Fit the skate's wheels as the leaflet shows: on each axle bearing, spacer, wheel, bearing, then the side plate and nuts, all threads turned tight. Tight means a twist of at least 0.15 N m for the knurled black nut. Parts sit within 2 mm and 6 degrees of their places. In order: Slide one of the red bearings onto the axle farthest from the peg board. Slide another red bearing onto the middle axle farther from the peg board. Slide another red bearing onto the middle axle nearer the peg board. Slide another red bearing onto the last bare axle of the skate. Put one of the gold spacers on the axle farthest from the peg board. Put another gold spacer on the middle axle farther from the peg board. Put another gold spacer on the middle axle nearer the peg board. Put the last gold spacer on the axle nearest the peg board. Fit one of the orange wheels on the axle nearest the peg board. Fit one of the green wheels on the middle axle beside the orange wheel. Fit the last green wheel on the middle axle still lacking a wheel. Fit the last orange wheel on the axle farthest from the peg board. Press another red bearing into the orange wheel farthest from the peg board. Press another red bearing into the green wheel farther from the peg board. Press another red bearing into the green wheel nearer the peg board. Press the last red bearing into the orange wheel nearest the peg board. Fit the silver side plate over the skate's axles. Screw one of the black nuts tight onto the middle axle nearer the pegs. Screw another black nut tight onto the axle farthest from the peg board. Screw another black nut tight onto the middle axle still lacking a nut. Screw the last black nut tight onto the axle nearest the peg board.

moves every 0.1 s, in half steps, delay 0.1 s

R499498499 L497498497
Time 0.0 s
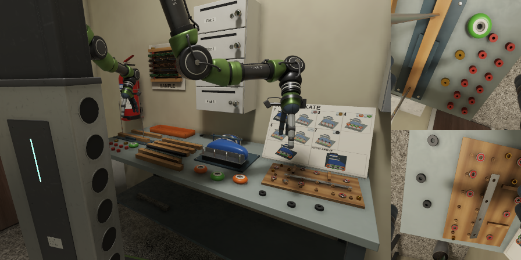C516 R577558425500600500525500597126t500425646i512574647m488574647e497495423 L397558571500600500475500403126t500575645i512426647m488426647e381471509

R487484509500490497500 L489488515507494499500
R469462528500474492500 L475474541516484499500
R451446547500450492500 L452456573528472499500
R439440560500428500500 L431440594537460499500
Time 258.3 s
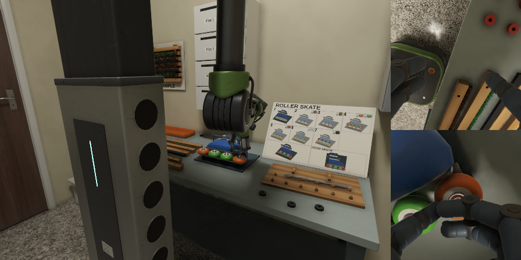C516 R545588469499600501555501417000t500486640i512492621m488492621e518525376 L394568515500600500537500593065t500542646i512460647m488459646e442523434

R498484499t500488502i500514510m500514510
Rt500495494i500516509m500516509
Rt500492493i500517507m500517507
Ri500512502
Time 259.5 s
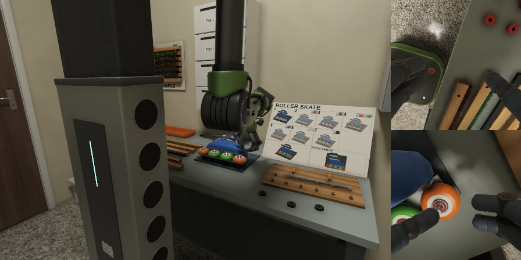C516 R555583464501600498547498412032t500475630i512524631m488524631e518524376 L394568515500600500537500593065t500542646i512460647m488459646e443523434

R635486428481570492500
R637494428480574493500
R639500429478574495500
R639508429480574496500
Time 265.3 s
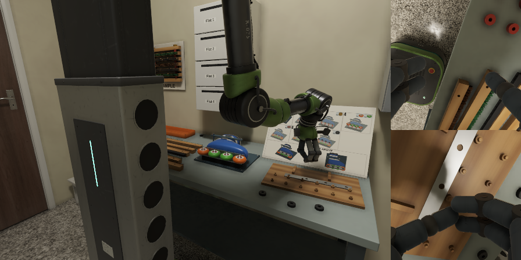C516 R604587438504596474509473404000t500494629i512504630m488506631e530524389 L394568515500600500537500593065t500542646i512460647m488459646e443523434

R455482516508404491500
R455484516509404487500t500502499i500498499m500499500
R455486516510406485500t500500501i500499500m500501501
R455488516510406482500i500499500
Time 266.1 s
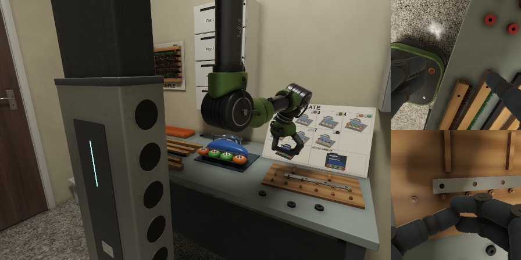C516 R588581445537593508589468467000t500495629i512503631m488506630e516524379 L394568515500600500537500593065t500542646i512460647m488459646e443523434

R455492516497406476500
R456492518493406478500
R456492518490406478500
R456492518487406478500
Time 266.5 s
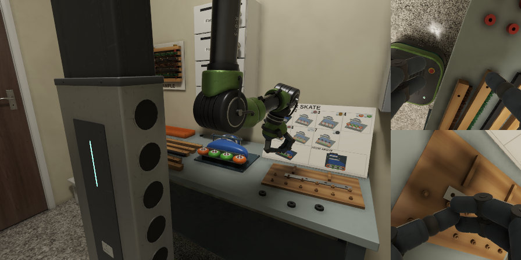C516 R582580448539588526589456512000t500495629i512504630m488506630e513524376 L394568515500600500537500593065t500542646i512460647m488459646e443523434

R455494519484408479500
R455494519481408479500
R456494521481408479500
R456494521480408478500
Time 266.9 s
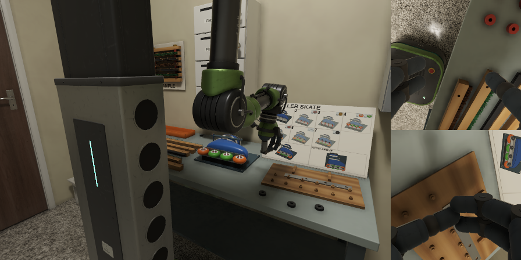C516 R573579452531586539557450565000t500495629i512504630m488506630e514524373 L394568515500600500537500593065t500542646i512460647m488459646e443523434

R456496521478408479500
R456496521477408478500
R456496521477408478500
R456496521478410476500
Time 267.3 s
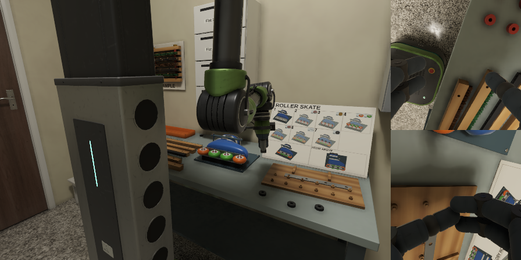C516 R566578455521588542515454588000t500495629i512504630m488506630e515524372 L394568515500600500537500593065t500542646i512460647m488459646e443523434

R455498522478410479500
R455498522477410481500
R455498522474408481500
R456498521474408481500
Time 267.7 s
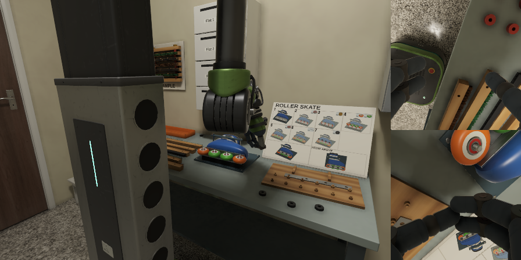C516 R559578459511591539461468586000t500495629i512504630m488506630e518524371 L394568515500600500537500593065t500542646i512460647m488459646e443523434

R458498522472408484500
R458498522470410485500
R457498523469410490500
R457500523469410490500
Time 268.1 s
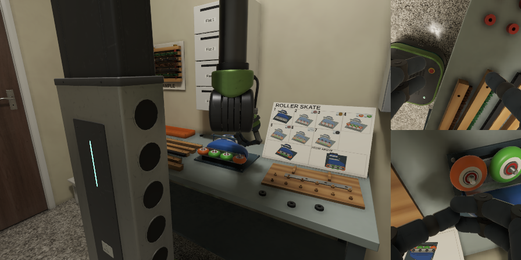C516 R551578463502596527419486557000t500495629i512504630m488506630e520524373 L394568515500600500537500593065t500542646i512460647m488459646e443523434

R457500523471408494500
R458502522474408494500
R456502521478406495500
R455502522485406496500
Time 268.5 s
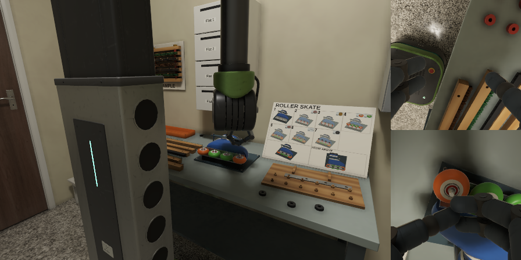C516 R544578467497600509400497508000t500495629i512504630m488506630e522525377 L394568515500600500537500593065t500542646i512460647m488459646e443523434

R453504521490408497500
R455504519494414498500
R459504518498422496500
R459506518500432497500
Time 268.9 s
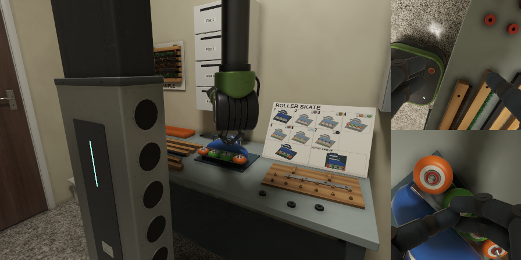C516 R536579471498600499410498456000t500495629i512504630m488506630e522525377 L394568515500600500537500593065t500542646i512460647m488459646e443523434

R455508519501442498500
R451512521503452500500
R451516521503462500500
R460516516502474501500
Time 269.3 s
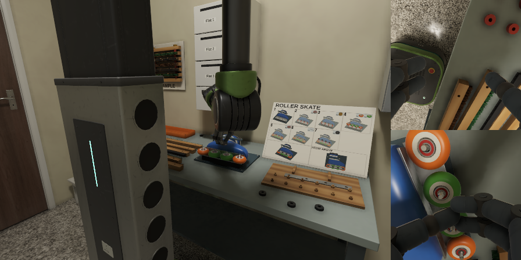C516 R528580474500600499432499426000t500495629i512504630m488506630e523524376 L394568515500600500537500593065t500542646i512460647m488459646e443523434

R477510509502486501500
R492504504502494501500
hold
R501498498
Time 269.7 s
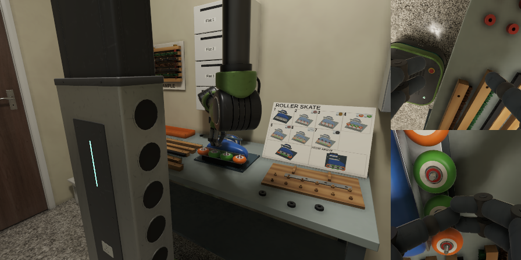C516 R523582477500600500442500419000t500495629i512504630m488506630e523525377 L394568515500600500537500593065t500542646i512460647m488459646e443523434

R500498497
hold
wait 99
R504498495500502500500
R527490484500510500500t500498500i500502500m500502500
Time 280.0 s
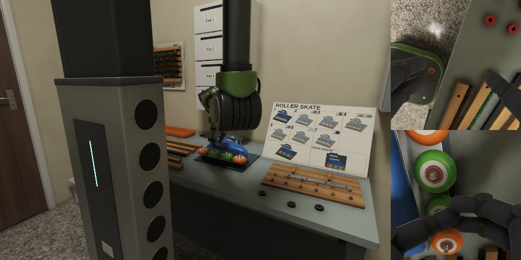C516 R523582477500600500442500419000t500495629i512504630m488506630e523525377 L394568515500600500537500593065t500542646i512460647m488459646e443523434

R553482472499522502500t500490501i500510501m500509501
R579478459497548503500t500482501i500518501m500516501
R593480456495572503500t500482500i500519500m500517500
R596484455495590503500m500512500
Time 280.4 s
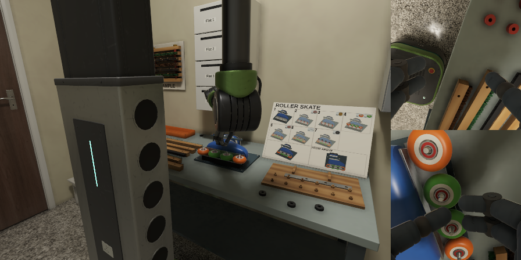C516 R532580472499600499429498430015t500483630i512515631m488516631e523524374 L394568515500600500537500593065t500542646i512460647m488459646e443523434

R593488456496598505500
R590492456496600505500
R589494457496600505500t500499500
R590496456498600506500
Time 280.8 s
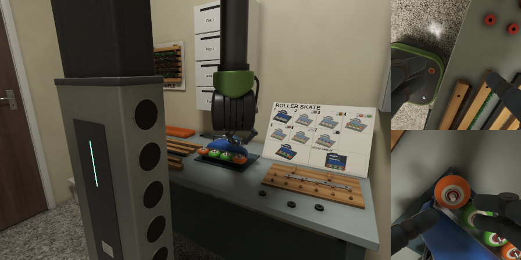C516 R550578464493600499401493486033t500475629i512525631m488524631e521525377 L394568515500600500537500593065t500542646i512460647m488459646e443523434

R590498456499600504500
R589500454502600504500
R589502454505600504500
R587504456509598502500
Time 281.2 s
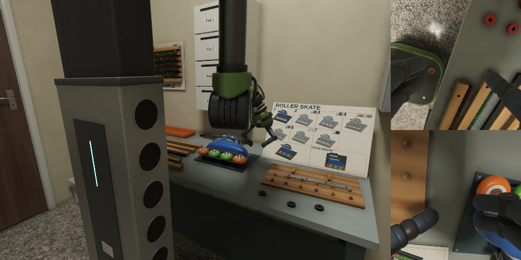C516 R565578457490599505410489543033t500475629i512525631m488524631e521525382 L394568515500600500537500593065t500542646i512460647m488459646e443523434

R586506455513598500500
R583510455518596497500
R583512455522596495500
R583514455522596495500
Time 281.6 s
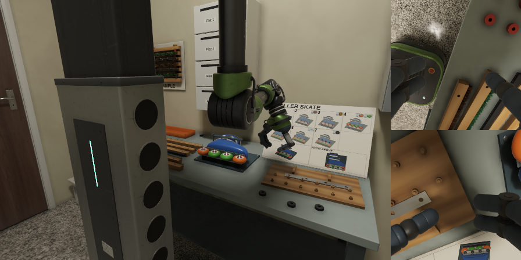C516 R578579450495599517442484580033t500475629i512525631m488524631e522525384 L394568515500600500537500593065t500542646i512460647m488459646e443523434

R583516455523596498500
R582522456520596501500
R582528456519596503500
R583534458513596506500
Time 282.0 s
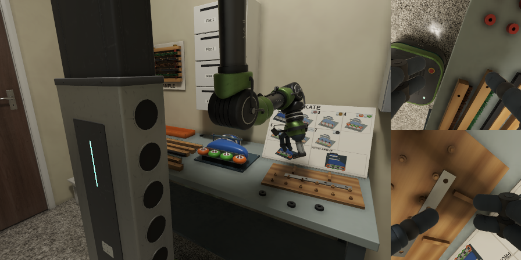C516 R594583443511595529500471596033t500475629i512525631m488524631e524525386 L394568515500600500537500593065t500542646i512460647m488459646e443523434

R583542458507592511500
R576552463497574519500
R566558469489550525500
R542542481490526521500
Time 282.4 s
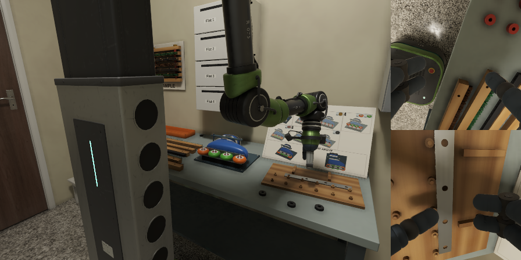C516 R608592436514596523546473585033t500475629i512525631m488524631e535524392 L394568515500600500537500593065t500542646i512460647m488459646e443523434

R520520488492510512500
R504504495
R497498497
hold
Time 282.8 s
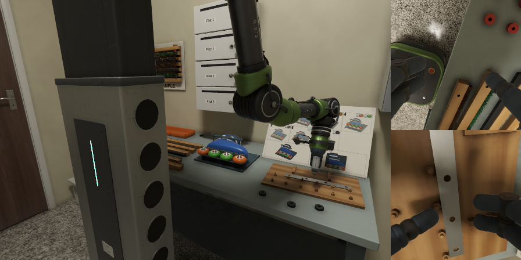C516 R611594435510598520551478583033t500475629i512525631m488524631e541522395 L394567515500600500537500593065t500542646i512460647m488459646e443523434

hold
hold
R500500500
hold
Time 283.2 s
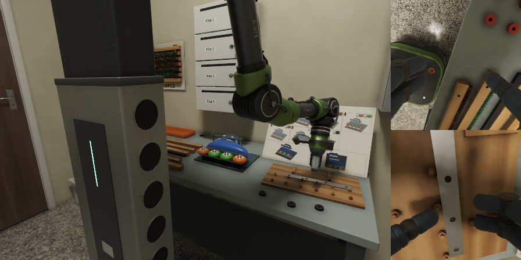C516 R610594435510598520551478583033t500475629i512525631m488524631e540522395 L394568515500600500537500593065t500542646i512460647m488459646e443523434

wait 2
R499514502493500505500
R500530503485500508500
R500544506478500513500
R502546504478500513500
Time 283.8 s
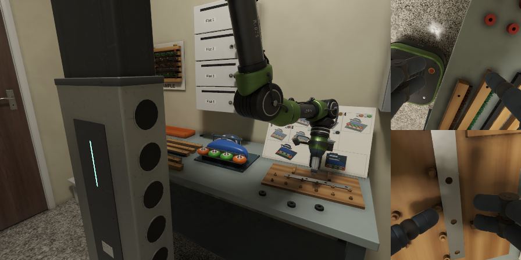C516 R610597435508598517551482584033t500475629i512525631m488524631e543522397 L394568515500600500537500593065t500542646i512460647m488459646e443523434

R500538503484500510500
R500528500
R498520499
R498516499
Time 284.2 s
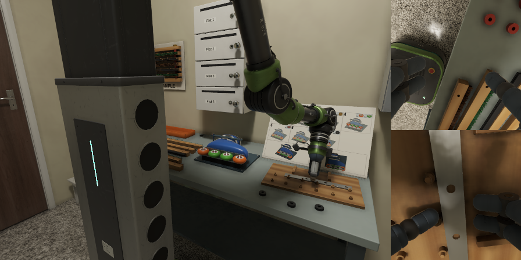C516 R611604436502600506552494585033t500475629i512525631m488524631e550519402 L394568515500600500537500593065t500542646i512460647m488459646e443523434

R498510499500500500500
hold
hold
hold
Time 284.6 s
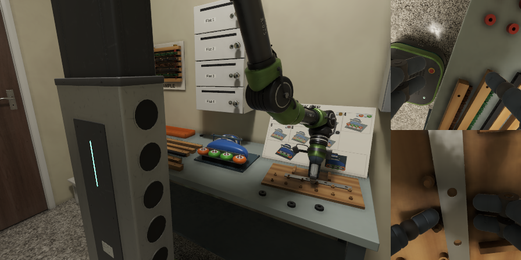C516 R610606436501600506552494585033t500475629i512525631m488524631e552518403 L394568515500600500537500593065t500542646i512460647m488459646e443523434

Rt500504501i500495500m500495500
hold
Ri500495500m500495500
Rt500505500i500495500m500495500
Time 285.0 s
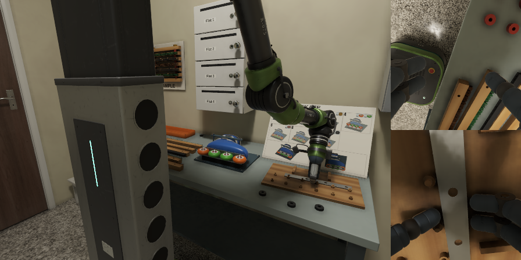C516 R610606435501600505552495585027t500477629i512521631m488521631e552518403 L394568515500600500537500593065t500542646i512460647m488459646e443523434

Rt500505500i500495500m500495500
Rt500505500i500495500m500495500
Rt500505500i500495500m500495500
Rt500500501i500499500m500499500
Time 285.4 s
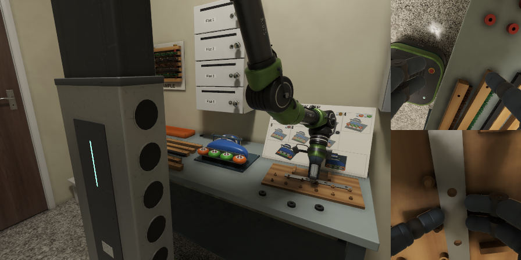C516 R610606436501600505552495585018t500481629i512516631m488516631e552518403 L394568515500600500537500593065t500542646i512460647m488459646e443523434

Rt500502499i500498499m500498499
Rt500504498i500497498m500497498
hold
Rt500504498i500496498m500496498
Rt500504499
hold
R498498499t500505499i500495498m500495498
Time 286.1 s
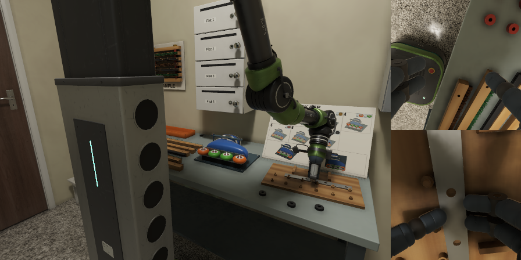C516 R611606436501600506552495585016t500482628i512516631m488515631e552518403 L394568515500600500537500593065t500542646i512460647m488459646e443523434

R498494499
R498488499t500506497i500494497m500494497
R497482497504500498500
R497476497508500496500t500508495i500494497m500494497
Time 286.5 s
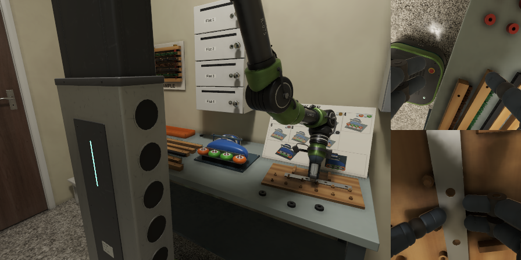C516 R610605436501600506552495585016t500482629i512515631m488515631e551518403 L394568515500600500537500593065t500542646i512460647m488459646e443523434

R498472496512502492500
R498474496512502492500
R500482497
R498492499504500498500
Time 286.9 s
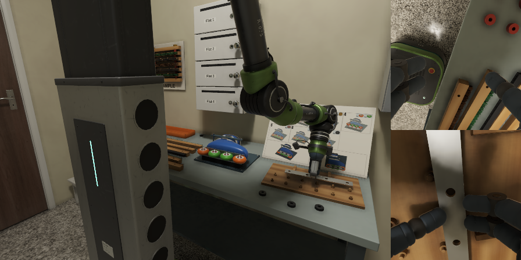C516 R610601435505599512552487584016t500482629i512515631m488515631e547520400 L394567515500600500537500593065t500542646i512460647m488459646e443523434

hold
hold
hold
R496486499502498494500
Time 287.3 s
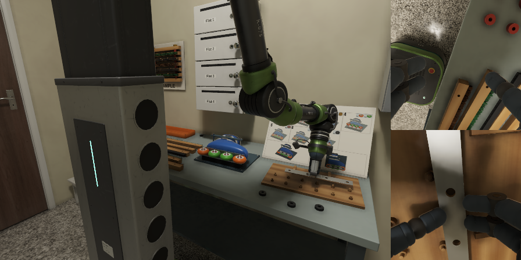C516 R610600436505599513552486584016t500482629i512515631m488515631e546521399 L394568515500600500537500593065t500542646i512460647m488459646e443523434

R493472499508494488500
R485456503511488481500
R476450506512484476500
R467448511509472477500
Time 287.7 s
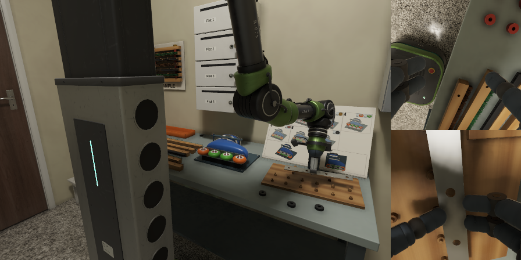C516 R609594436514597518546477586016t500482629i512515631m488515631e538523394 L394567515500600500537500593065t500542646i512460647m488459646e443523434

R459454515507460480500
R452458520500446484500
R444462523493438489500
R440466528488430492500
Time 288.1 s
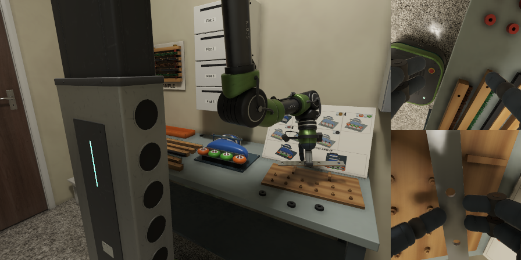C516 R602588439518595524523472593016t500482629i512515631m488515631e530524390 L394568515500600500537500593065t500542646i512460647m488459646e443523434

R436470529485426496500
R433474530484424497500
R433476530484424500500
R433480530482426503500
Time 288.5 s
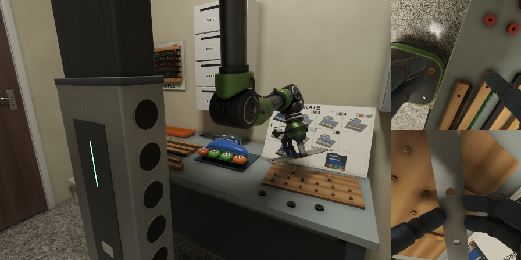C516 R591583444511597522480481596016t500482629i512515631m488515631e524525386 L394568515500600500537500593065t500542646i512460647m488459646e443523434

R434482531480426504500
R433486532481426507500
R433486532481426507500
R433488532484424507500
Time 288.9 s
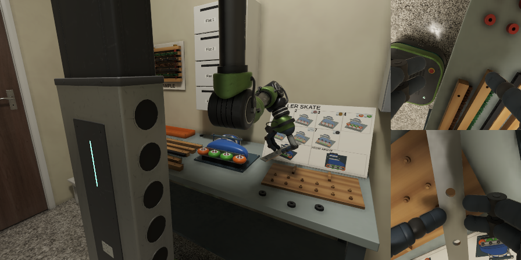C516 R580580450500599513441490580016t500482629i512515631m488515631e522525384 L394568515500600500537500593065t500542646i512460647m488459646e443523434

R432490531486424504500
R430492530490424502500
R429492531494424500500
R429492531497424497500
